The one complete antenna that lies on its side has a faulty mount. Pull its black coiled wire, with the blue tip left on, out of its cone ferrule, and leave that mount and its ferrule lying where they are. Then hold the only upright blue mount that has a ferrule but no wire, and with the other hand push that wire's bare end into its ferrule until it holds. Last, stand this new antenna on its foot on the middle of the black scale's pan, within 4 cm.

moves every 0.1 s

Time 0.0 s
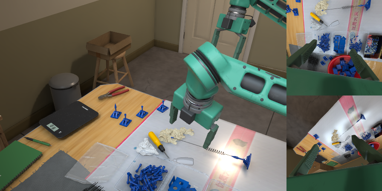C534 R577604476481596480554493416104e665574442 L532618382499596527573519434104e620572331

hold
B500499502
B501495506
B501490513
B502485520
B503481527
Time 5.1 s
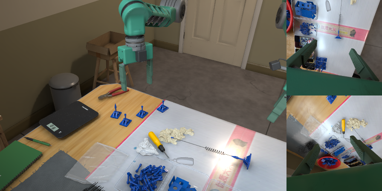C534 R493620441500599483585509552090e532576535 L601621406470595500557518580100e644572497

R464547496498512520460 L496510503504499504460
R465545492495511521460 L495512504505499505460
R467542488491510522460 L494512503505499505460
R471537483487508521467 L493513503506499505460
R477531480484506520500 L493513503506499505465
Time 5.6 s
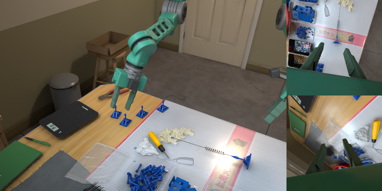C534 R476642435463589473583545532045e534580539 L598627408462592508554515583056e644572495

R486524475481503517500 L493514504506499506500
R495519471478500514500 L493514504506499506500
R505513468476496510500 L493514504506499506500
R515509467476493507500 L492514504506498506500
R525505467476490503500 L493513504506498506500
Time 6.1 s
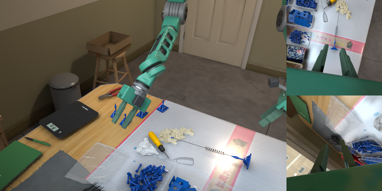C534 R477649419450564442572568513034e536581542 L595634410452586517551511586034e643573492

R535503467477487499500 L493514504507499506500
R542502470479485496500 L493513503506499506500
R546501474482484494500 L493513503506499505500
R535500483488488495500 L495509503504499503500
R520500492494493497500 L497505501502499502500
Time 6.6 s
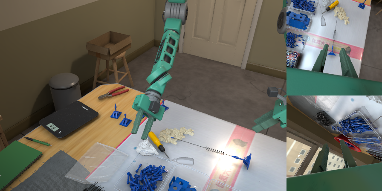C534 R496650408469546417574566509034e537582544 L592640412445580524548507587034e643574488

R511500495497495498500 L498502500
R510503496498496498500e499496497 L500502500501500501500
R510504496498497498500 L500502501501500501500
R510501497498497498500 L499502500501500501500
R509499498498497498500 L499503501501500501500
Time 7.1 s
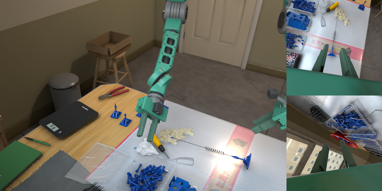C534 R501651406476544413576564511034e537581543 L591641412443578525548507587034e642573487

R509499498498496498500 L499502501501500501500
R509499497498496498500 L499502500
R509498497498496498500 L498501499501499501500
R508500498499496498500 L499504501
R510502500499495498500e494469479 L500503502501500501500e501523505
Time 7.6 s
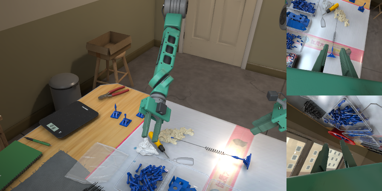C534 R505650405481541411577563513034e536573538 L591643412442577526547506588034e642569485

R513500498498494497500 L499502502501500501500
R529498494496489494500 L496504500502500503500
R548499492496484490500e497486484 L495509502504499504500
R561504496498480487500e499495489 L495515505506499504500
R564506501500478487500e500499491 L494516504506499504500
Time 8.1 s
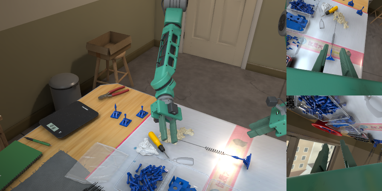C534 R526651403509538408580552529034e534563530 L588647413437572530546503589034e642574484

R563507505502477487500e500501492 L494516502505499504500
R560507508505477488500e500503493 L496517502504499504500
R557508513509478489500e500502493 L498517502
R552509517511478491500e500502493 L498515501502499502500
R546511519514479493500e500500491 L498514500
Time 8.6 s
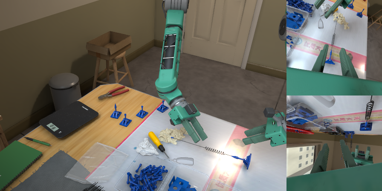C534 R552655409546542422572533561034e535564527 L587654414433567533545501589034e641577479

R539512520516480496500e500500489 L499513501501500501500
R530511520518483499500e500497489 L500511500
R523511520519485502500e501498489 L500511500
R514509517517488503500e501498490 L500509500
R509508514514490504500e501499490 L500508501
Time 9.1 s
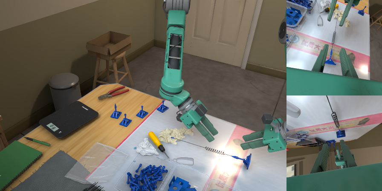C534 R567662420565562457550507586034e535564522 L586661414433566534545500589034e641579478

R505505510511493503500 L499506500
R503503507508495503500 L500505500
R501502504505497502500 L500503499
hold
hold
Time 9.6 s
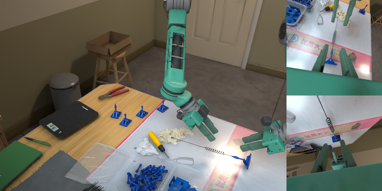C534 R568663423565569468545500589034e535562518 L586663414433566534545500589034e641580477

hold
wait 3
R501500499
hold
hold
hold
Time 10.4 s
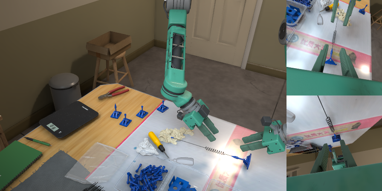C534 R569663423565569468545500589034e536562518 L586663414433566534545500589034e641580477

R509509496500500501497e503506494 L497513502501499501494e500499500
R518519491501499503500e506511487 L494525503e497497489
R521528490502499503500 L494533504501499500500
R516530491501499503500 L495531500
R508527495 L497527500499499500500
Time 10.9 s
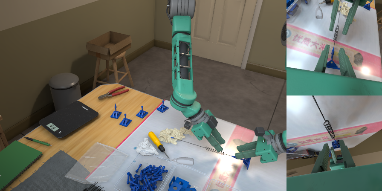C534 R576674419563572470543500590031e538565509 L584676415432565534544499590028e640578470

R504521499 L499521501
R500513501e500505494 L500512501e499496492
Re500505501 L500504500e499497496
Le500498500
L500500501500500500472
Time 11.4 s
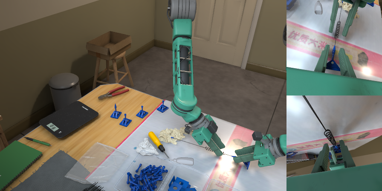C534 R577679419563572469543501590031e538566505 L584680415432565533543500590028e639576465

L500500500
hold
hold
hold
hold
hold
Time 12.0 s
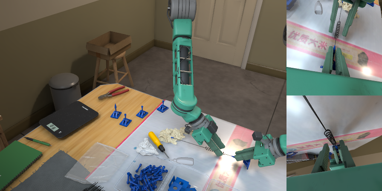C534 R576679419563572469543500590031e538566505 L584680415432565533543500590009e639576465

hold
hold
hold
L500500500501500500500
L501499500502500503500
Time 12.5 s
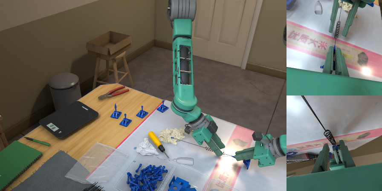C534 R576679419563572469543500590031e538566505 L584680415431565533543500590008e639576464

L501497499503500506500
L501496499503500507500
L501496499503500505500
L500498500502500503500
hold
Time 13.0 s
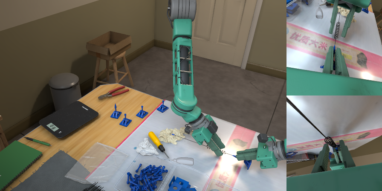C534 R577679419563572469543501590031e538566505 L584678415426557536543500590008e639572455

hold
R500500500501500500469
hold
hold
hold
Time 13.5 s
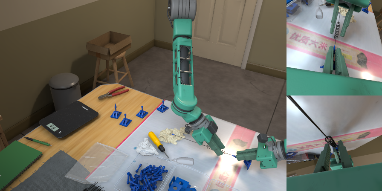C534 R576679418563572470543500590021e538566504 L584678415426557536543500590008e639572455

hold
hold
hold
hold
hold
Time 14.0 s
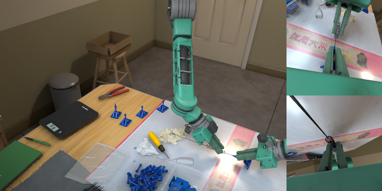C534 R577679419563572470543500590012e538566504 L584678415426557536543500590008e639572455

hold
hold
hold
R500500501
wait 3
R497500502
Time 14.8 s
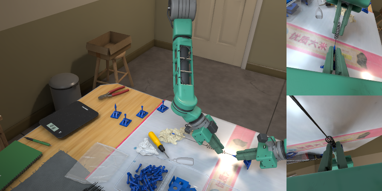C534 R577679419562572470544500590012e538566505 L584678415426557536543500590008e639572455

R494499504
R490499505
R488499506
R485500507
R487499506
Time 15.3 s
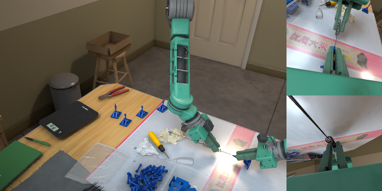C534 R572679421563572470543500590012e537567508 L584678415426557536543500590008e639571455

R489499505
R490499504
R494500503
hold
hold
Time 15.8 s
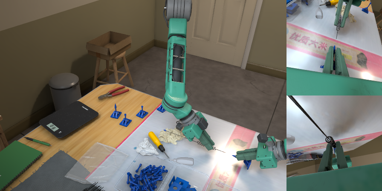C534 R568678423563572470543500590012e535568511 L584678415426557536543500590008e639572455

hold
hold
R497491502497497503500 L500502501497500495500
R494481503494492505500 L500504501495500490522
R491473506492489508500e502504530 L499505504496500492500
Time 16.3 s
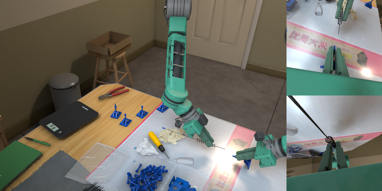C534 R567673424561574471537507593012e536568515 L584679416431564534544500590008e639575463

R490471506491487509500 Le500504510
R491471503490486509500
R490477505490485509500 L501500499
R489484507490485509500
R490489507490486510500 L501502502500500499500
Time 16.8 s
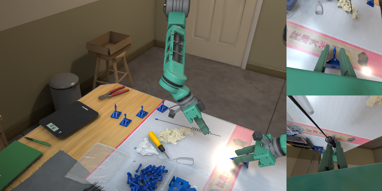C534 R561661426556578471510528596012e536570528 L584679415432565533543500590030e639576465

R490493507490486510500 L501502502
R490495507490486510500 L501501502500500500500
R490496507490486509500 L501496501
R490495507490486509500 L502489500
R490495507491486510500 L502481499
